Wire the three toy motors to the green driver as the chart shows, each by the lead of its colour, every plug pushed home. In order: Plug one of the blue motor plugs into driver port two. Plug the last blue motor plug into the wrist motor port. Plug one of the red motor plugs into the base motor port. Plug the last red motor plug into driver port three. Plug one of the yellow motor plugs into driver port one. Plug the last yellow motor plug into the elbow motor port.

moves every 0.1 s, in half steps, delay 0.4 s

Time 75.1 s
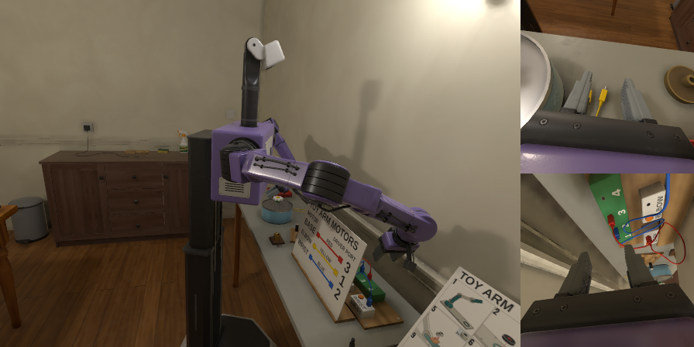C517 R610627453496584555400500493050e539548398 L518651640419557486483500599045e515550641

hold
L498518500500502500475
L496534499500504500500
L496544499498506500500
L498542500
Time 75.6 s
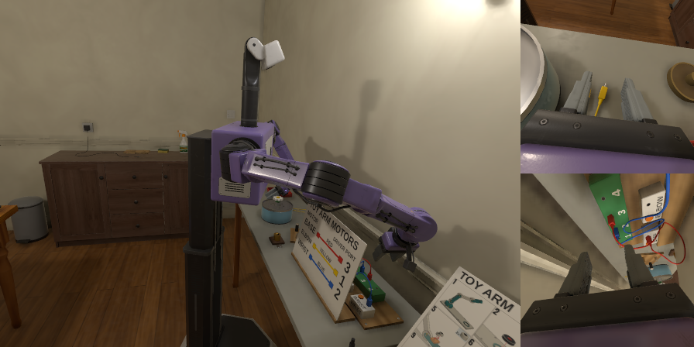C517 R609627453496584555400500493050e539548398 L518653640419557486483500599045e516551641

L500536500500504500500
L500528500
L500518500
L500510500
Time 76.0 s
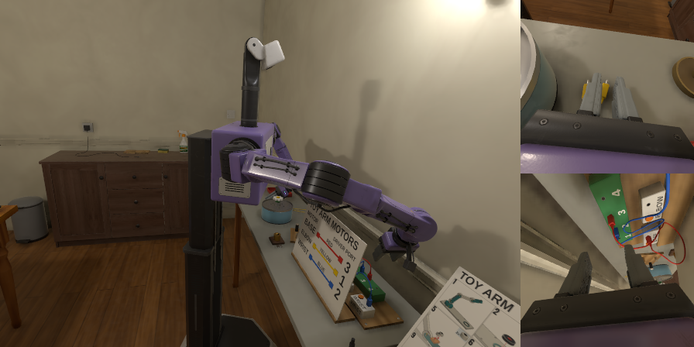C517 R609627453496584555400500493050e539548398 L517658640419557488485500599020e518554641

hold
hold
hold
L500500500500500500480
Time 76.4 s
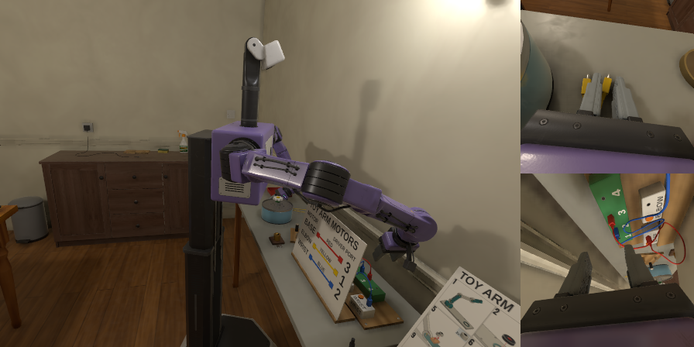C517 R609627453496584555400500493050e539548398 L518663640419557489486500599020e520559640

hold
hold
hold
hold
hold
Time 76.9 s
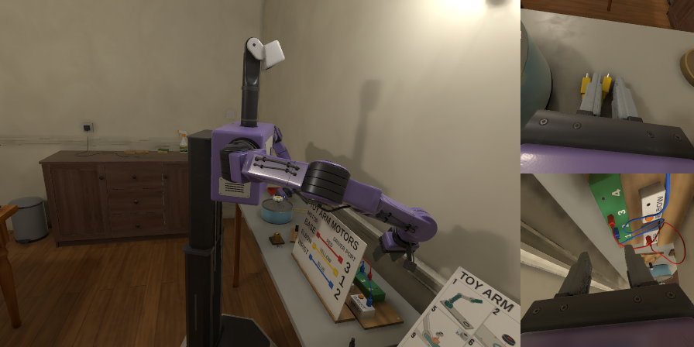C517 R609627453496584555400500493050e539548398 L518663640419557489486500599011e520559640

R498486498498488500525 L500480500
R497470495496476499500 L500460502
R497452493496460499500 L501432504498500498500
R496442491496452501500 L501412506497502495500
R496434491498446502500 L503390507493502493500e455406502
R494434491500446502500 L505374507490504488500e448392494
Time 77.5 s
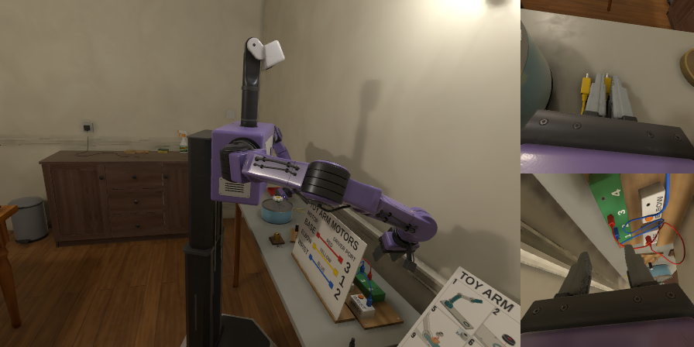C517 R609627453495584554400500491050e539547398 L518662640419557489487500599011e520559640

R496440491504452503500 L505358505487506483500e440378483
R496450491504460503500 L507348505484510479500
R497468495504474503500 L507342503480512474500
L507340505477516469500
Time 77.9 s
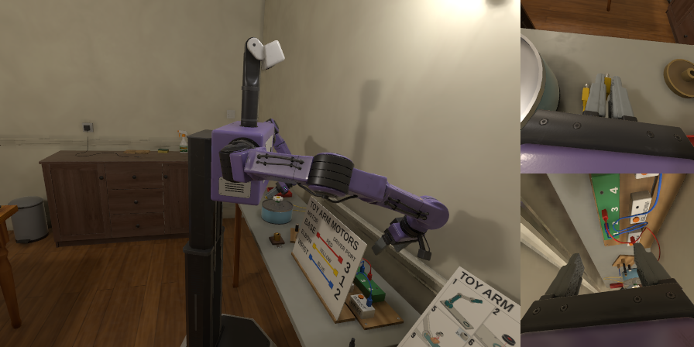C517 R609617452482585549406500465075e542543403 L518649641421560489488502599011e513547642

L508340503474518463500e405396431
L509342504471522458500e405408421
L512346502472526454500e403430421
L514350503473530450500e387484438
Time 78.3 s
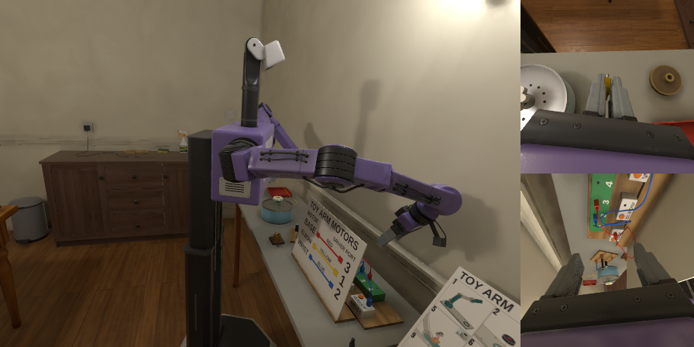C517 R608608450469584545418500443075e546540409 L519623642428568488494512599011e501526637

L514360503473532448500e374554468
L512370502475532447500e381604494
L514376501478532445500e411614506
L521372496479536439500e444592506
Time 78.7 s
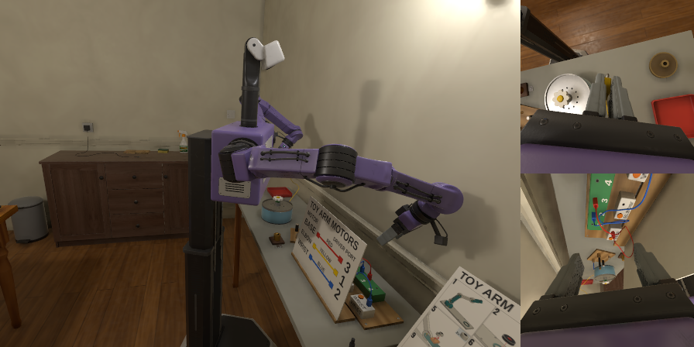C517 R608608450468584544419499442075e546540410 L521596643445582484511527596011e484510625

L530368489480540433500e469564504
L540366483485542430500e485542505
L547370478487544428500
L553376475492542425500
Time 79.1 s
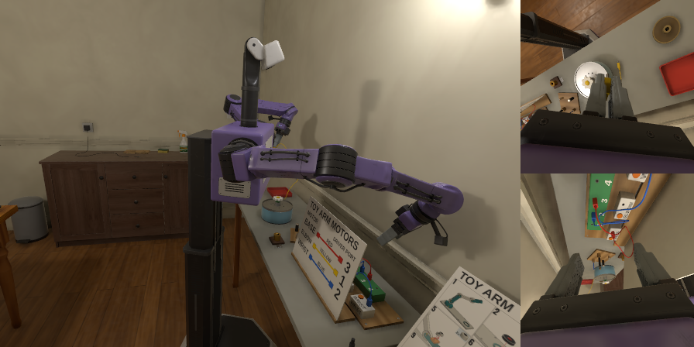C517 R608608450468584544419499442075e546540410 L523573643469593480539532587011e463522622

L560380471494540424500
L567382466498538424500
L573386459502536425500
L575394449503532429500
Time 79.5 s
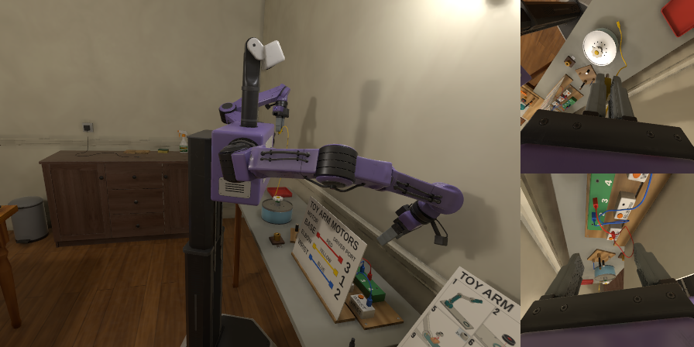C517 R608608450468584544419499442075e546540410 L530550641502597474568518571011e459531622

L576404439507528432500
L575418426507524438500
L575430414509520443500e603554537
L571444403510516449500e599540527
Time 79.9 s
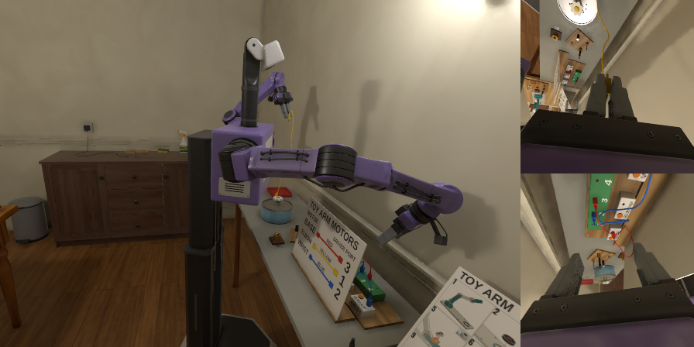C517 R608608451468584544419499442075e546540410 L541530635536587468584485552011e466541630

L567452392508512455500e598532520
L558456383509510461500e603520515
L551460377510508467500e602500509
L546464370511506474500e591478505
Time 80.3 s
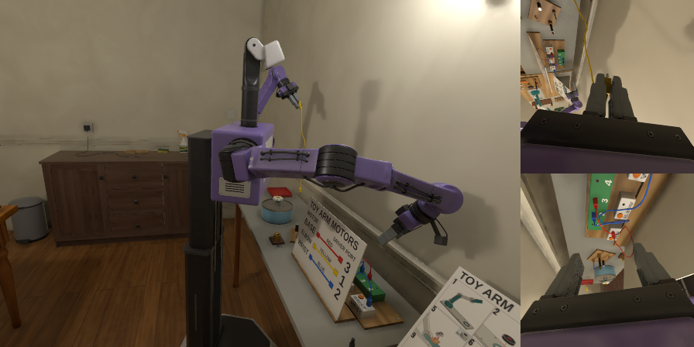C517 R608608451468584544419499442075e546540410 L553516624561571464579452539011e484552639

L541468365510502479500
L536476358509502485500
L532482351508502491500
L530490347507500497500
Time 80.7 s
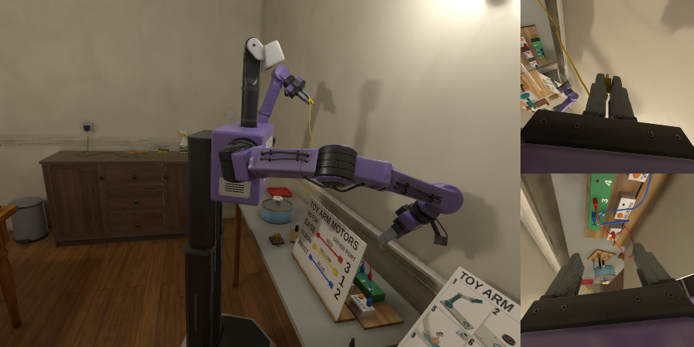C517 R608608450468584544419499442075e546540410 L564508605574557463567432531011e501556642

L531496343506500501500
L533500343503500505500
L535502342503500505500
L537502342503500507500
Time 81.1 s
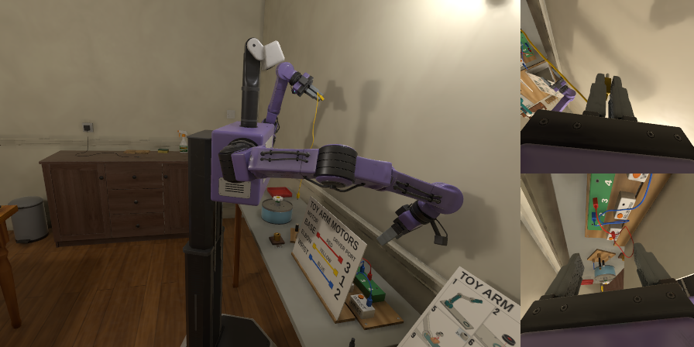C517 R608608450468584544419499442075e546540410 L571503578579551467560424525011e519543640

L541500343
L545500344501502506500
L551502345499502506500e587436384
L554502349499502508500e584452377
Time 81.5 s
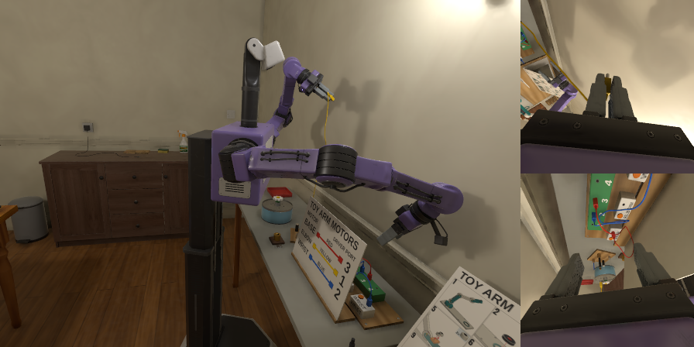C517 R608608450468584544419499442075e546540410 L576503554578554469562425524011e533530633

L555504356499502508500e572464377
L552502365499502508500e556474382
L548502375499502506500e543480390
L543502388497502506500e533486400
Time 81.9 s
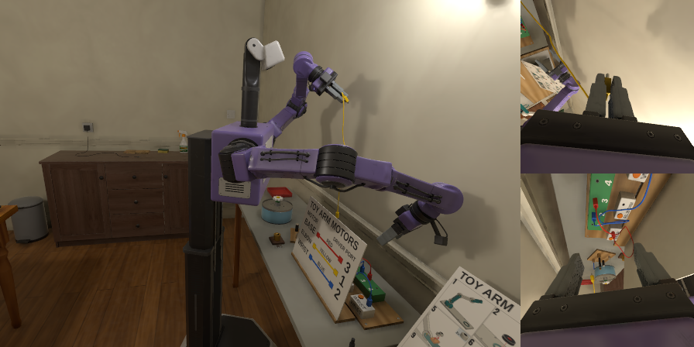C517 R608608450468584544419499442075e546540410 L583503527576558470564427522011e548515615

L541502400497502504500
L536502413497502504500
L532502425497502504500
L526502436
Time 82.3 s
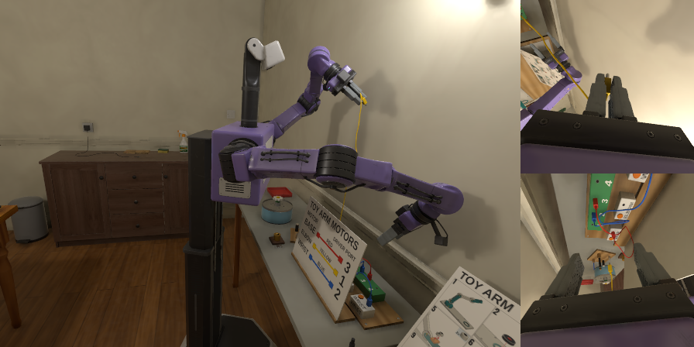C517 R608608450468584544419499442075e546540410 L592503503573561469568430522011e558509594

L522500447499502504500
L518500459
L514500468
hold
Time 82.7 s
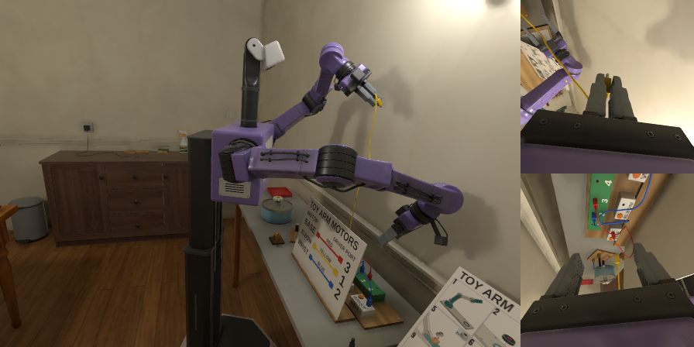C517 R608608450468584544419499442075e546540410 L598504486571563468570432522011e562507577

hold
hold
hold
hold
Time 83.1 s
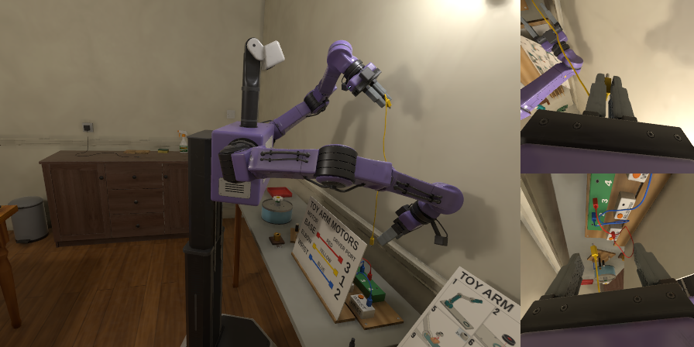C517 R608608450468584544419499442075e546540410 L601504479570564467571433521011e562507572

hold
hold
hold
hold
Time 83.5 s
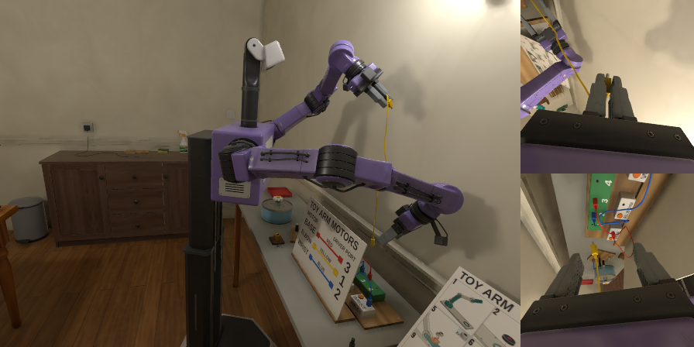C517 R608608450468584544419499442075e546540410 L601504478570564467571433521011e562507571

hold
R502516509501490496481
R505530519499482494500
R503542529499476494500
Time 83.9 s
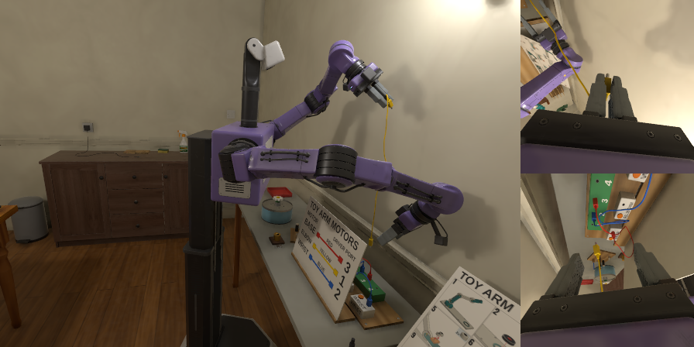C517 R608608450468584544419499442075e546540410 L601504478570564467571433521011e562507571

R500542535501476494500
R497542536501476494500
R494538533501478494500
R490530531501482496500
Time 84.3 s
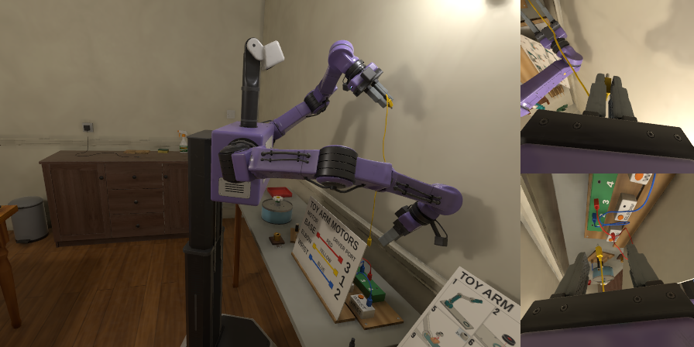C517 R608610451467584543422501438056e547541411 L601504478570564467571433521011e562507571

R489520526501488496500
R491512517
hold
R498500502
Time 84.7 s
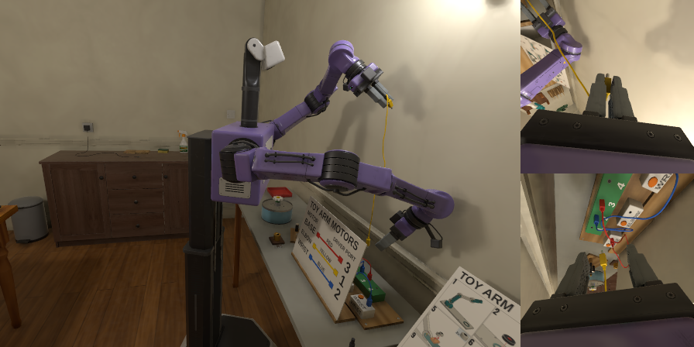C517 R608617458464585538431503427056e551545416 L602504478570564467571433521011e562507571

hold
hold
hold
hold
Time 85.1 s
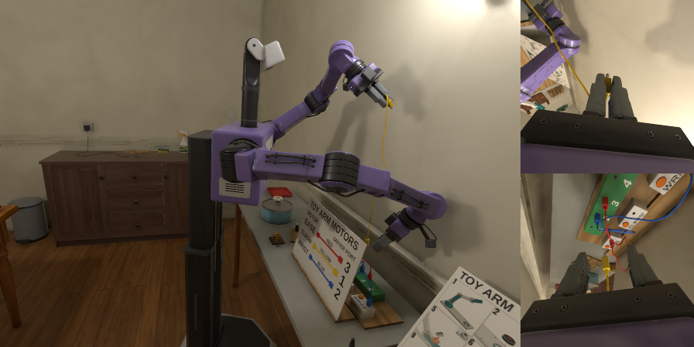C517 R607620461463586536436505424056e551546417 L601504478570564467571433521011e562507571

hold
hold
hold
hold
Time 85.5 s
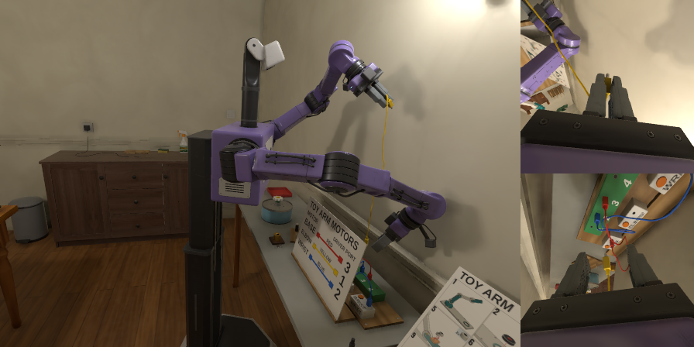C517 R607620461463586536435505424056e551546417 L601504478570564467571433521011e562507571

R495502505502500502488
R490502510
R480506519503500505500
R475506524503500505486
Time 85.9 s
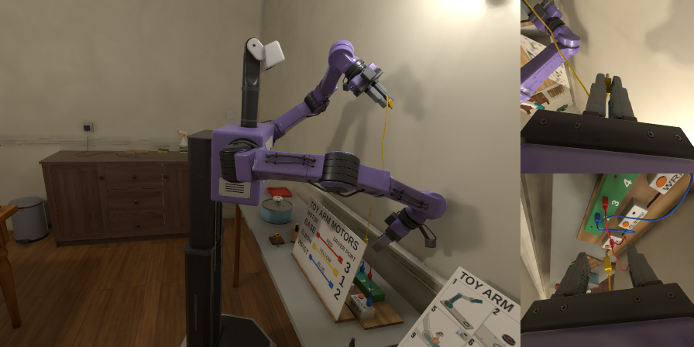C517 R607620461463586536435505424056e551546417 L601504478570564467571433521011e562507571

R471508525502500502500
R473506524e496490491
R481504515
hold
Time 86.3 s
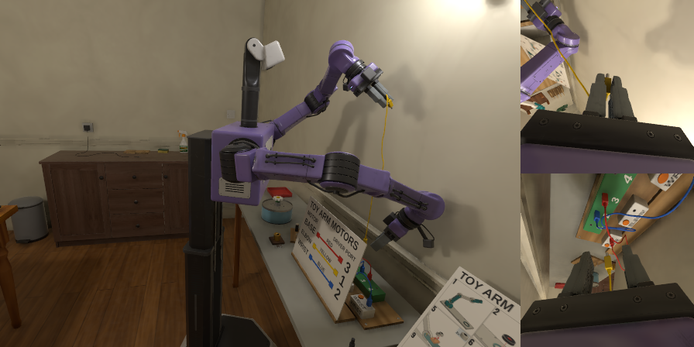C517 R605620462462585537435505424044e551546417 L601504478570564467571433521011e562507571

hold
R500500500500500500470
hold
hold
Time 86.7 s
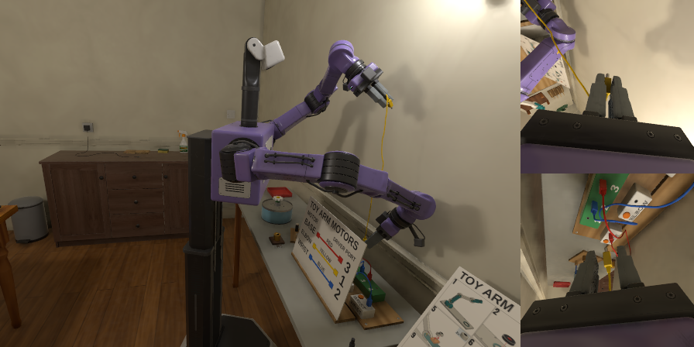C517 R601622466461584538435505424030e550545415 L601504478570564467571433521011e562507571

hold
hold
hold
R487502494500494502500 L497528504496500509500
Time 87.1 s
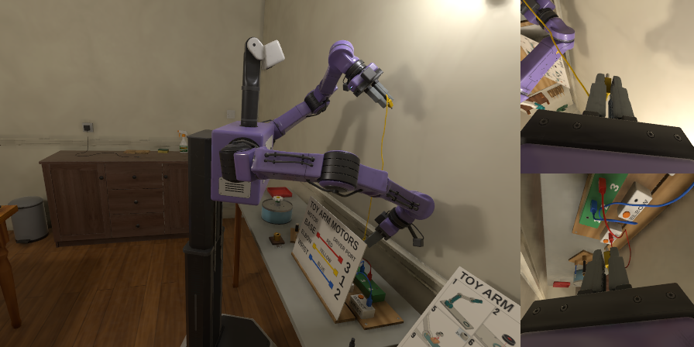C517 R601622467462584538435505424011e550545415 L601504478570564467571433521011e562507571

R472506485497486504500 L495560507494502519500
R460518472497482506500 L494596513490504533500
R454534465497480508500 L491620515488504541500
R452558461499482506500 L489640516485504546500
R456574461499484506500 L485654516483506548500
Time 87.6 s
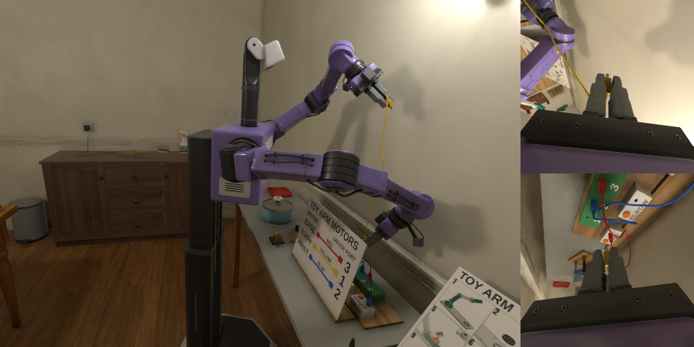C517 R600622466461584537436504423011e550545415 L601505478569565467572434522011e563508571

R467580467499488504500 L483660515481506547500
R480574478500492502500 L481662515480506543500
R490562488 L483660513481504537500
R494550497 L483660513482504531500
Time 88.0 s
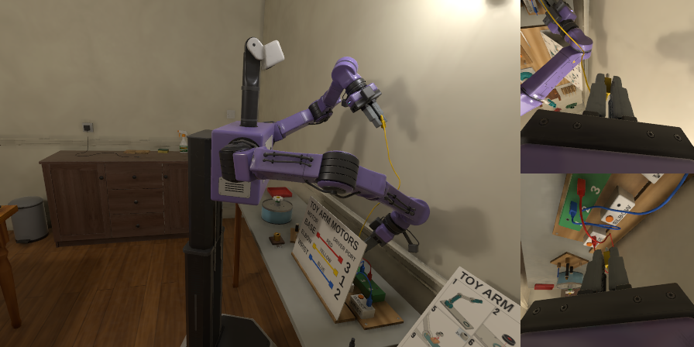C517 R593627461454583532445501417011e549545412 L600524480553575461585453524011e570520577

R498530500 L487658514485502524500
R498514500 L491658515488502518500
L497658518493500515500
L501660518498500512500
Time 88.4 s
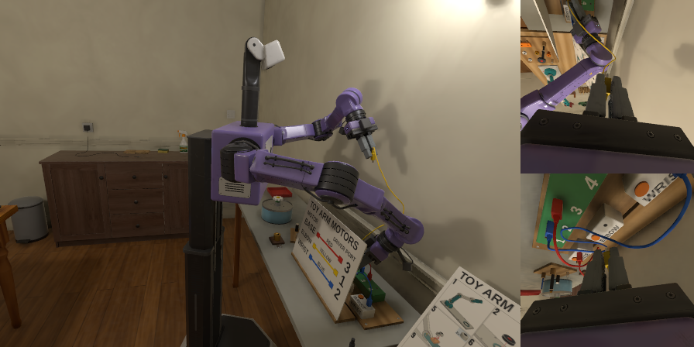C517 R588641457451582529450500414011e549553412 L597555483529581449595482525011e575548588

L504660521501498508500
L506658521501498506500
L506650521501498504500
L505638519501500504500
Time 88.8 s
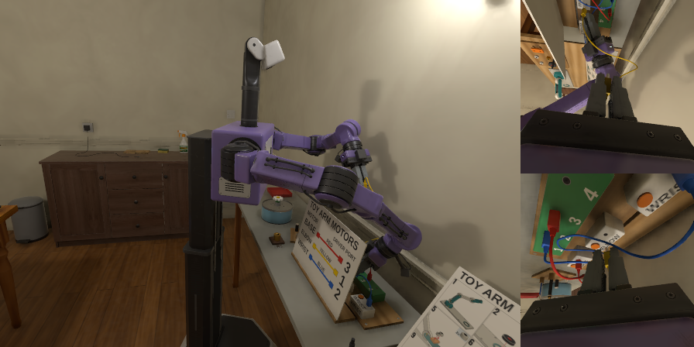C517 R588644456451582529450500414011e549554413 L596579485520580444597493525011e572562595

L503618517501500504500
L502594513499500504500
L502558509
hold
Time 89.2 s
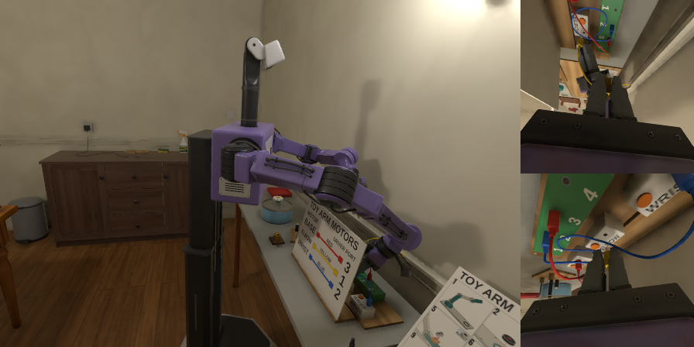C517 R588644456451582529450500414011e549554413 L597610489516582444597498525011e565577600

hold
hold
hold
R503502505
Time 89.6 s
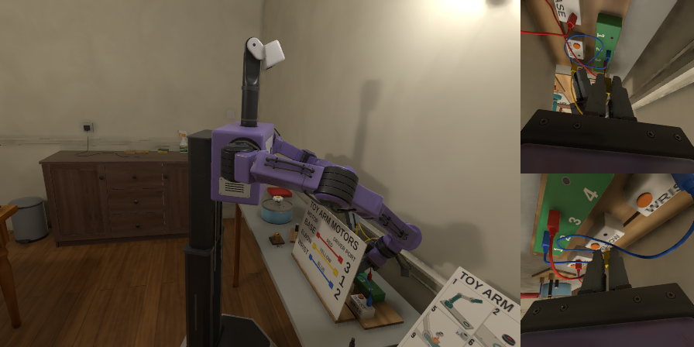C517 R588644456451582529450500414011e549554413 L598624491514582444597500525011e563582601

R507506507
R507512507498500500500
R503516505
R500518502
R500518500
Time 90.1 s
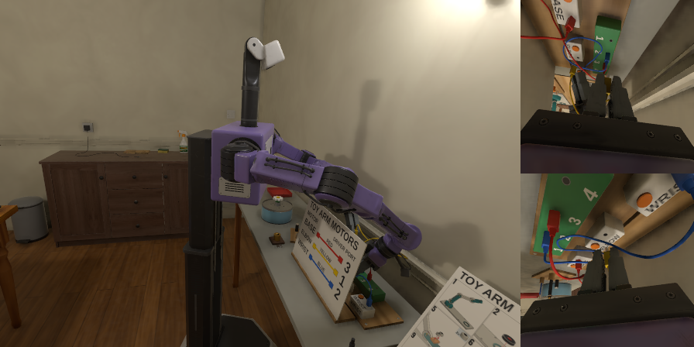C517 R588644457451582529450500414011e549555413 L598625491515582444597500525011e562582601

R500518498
R500514498498500498500
R499510494
R500504488
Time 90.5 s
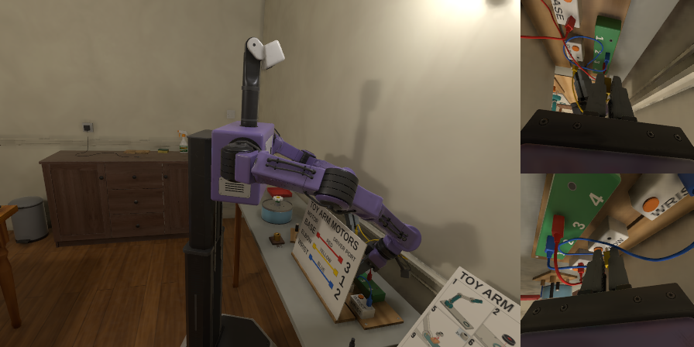C517 R589647458451583528450500414011e550557415 L598625491515582444597500525011e562582601

R499500484500500500500
R499500482
hold
hold
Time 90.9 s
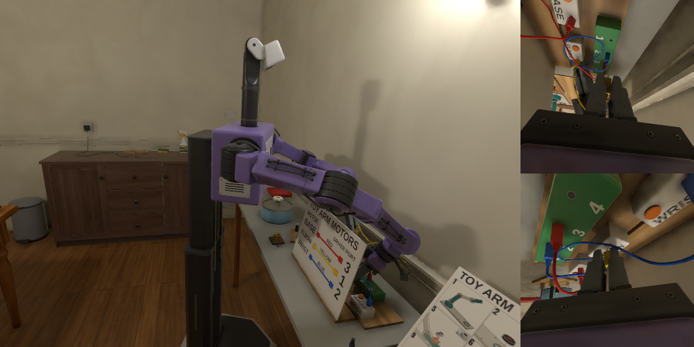C517 R589649457452583528450500414011e550557415 L598625491515582444597500525011e562582601

R501496504
R500494510
R500494510
hold
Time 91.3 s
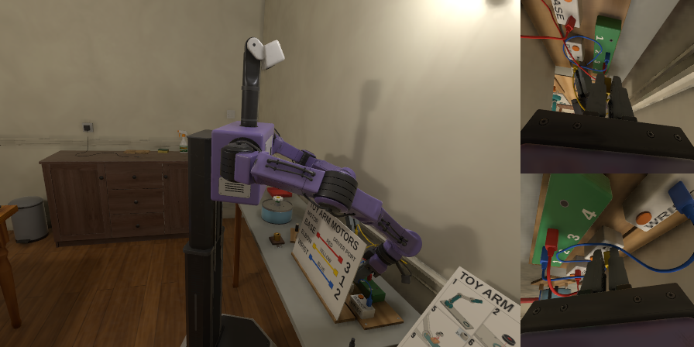C517 R589649454452583528450500414011e550557414 L598625491515582444597500525011e562582601

hold
hold
R500500502
R498504502
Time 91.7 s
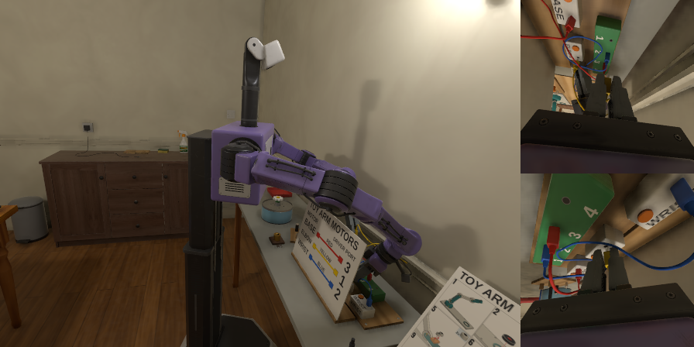C517 R589649456452583528450500414011e550557414 L598625491515582444597500525011e562582601

R498508502
R498510502
R500512500
R500512500
hold
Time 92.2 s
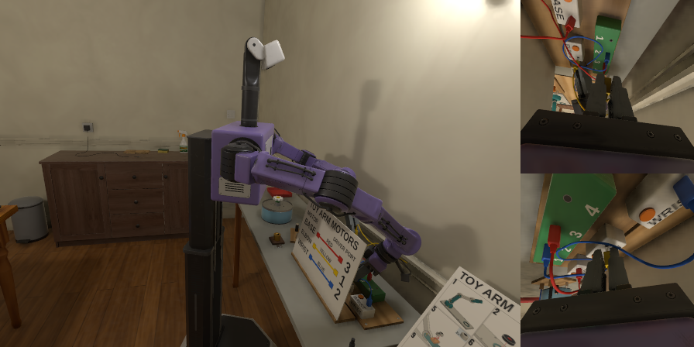C517 R589649456452583528450500414011e550557414 L598625491515582444597500525011e562582601

hold
hold
R500512500
R500516500
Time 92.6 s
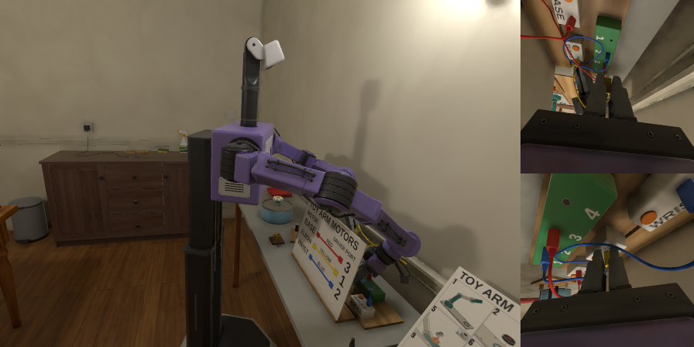C517 R589650456452583528450500414011e550558415 L597625491515582444597500525011e562582601

R500522500500500498500
R500524500
hold
hold
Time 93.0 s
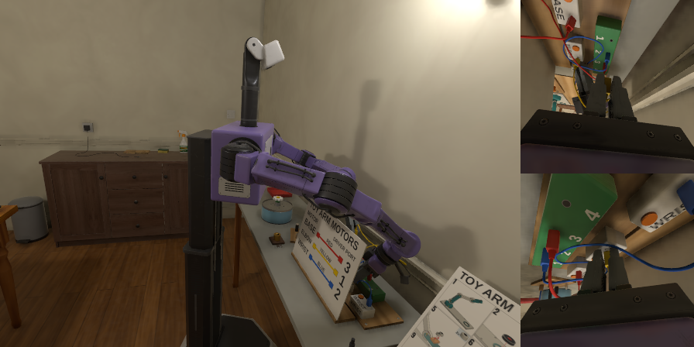C517 R589651456451583528450500414011e550559415 L597625491515582444597500525011e562582601

hold
R498506500
R498498500
R498496500
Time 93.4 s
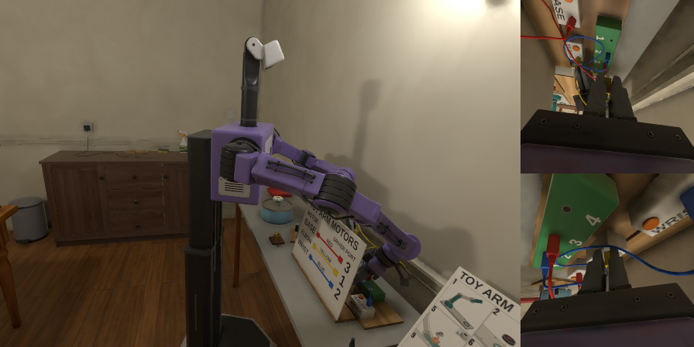C517 R589652456451583529450500414011e550560416 L597625491515582444597500525011e562582601

hold
hold
hold
R498496502500500502510
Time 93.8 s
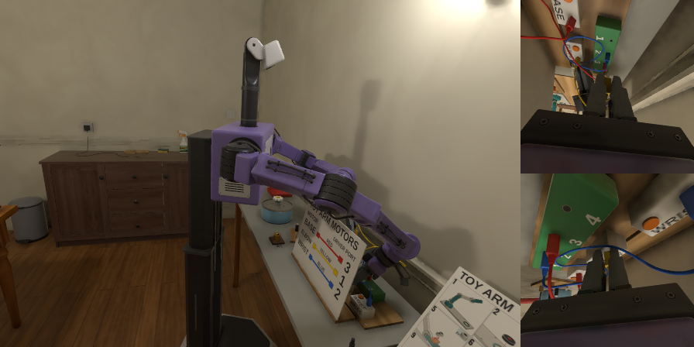C517 R589652456452583528450500414011e550560415 L598625491515582444597500525011e562582601

hold
hold
R500500500500500500500
hold
hold
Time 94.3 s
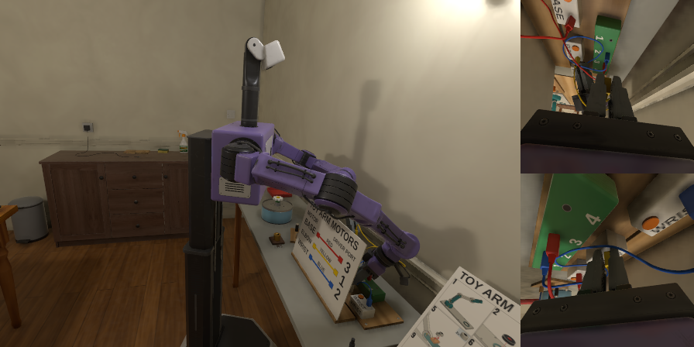C517 R589652456452583528450500414018e550559415 L598625491515582444597500525011e562582601

hold
R507486495 L502516488
R516468489 L506534477
R525446484 L508552469502500500500
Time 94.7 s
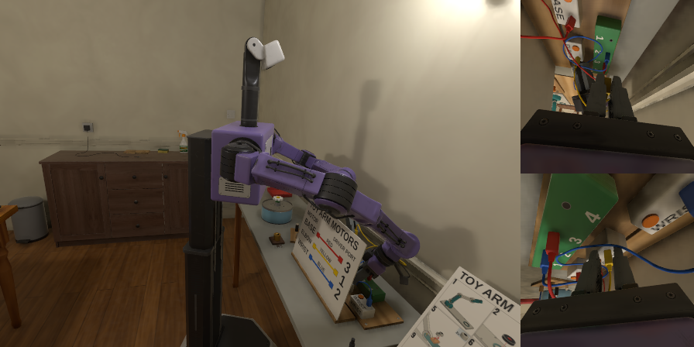C517 R589652456452583528450500414021e550559415 L598625491515582444597500525011e562582601

R527430485500500500529 L510560469
R525418486 L506564477
R520414490 L505564485
R514416492500500498500 L502556490
